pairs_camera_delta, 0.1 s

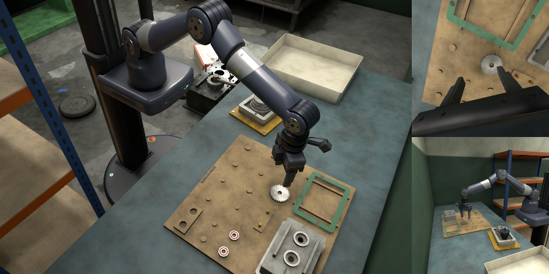R 228 105 891, -1 68 74, 12 73 -67, 70. Base. Camera 811, 0 -68 -73

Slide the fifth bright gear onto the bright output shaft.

position x=-2 y=+37 z=-1 rotation rx=-0.4 ry=-0.3 rz=-0.4 | base forward=+0 left=+0 turn_left=+0.0
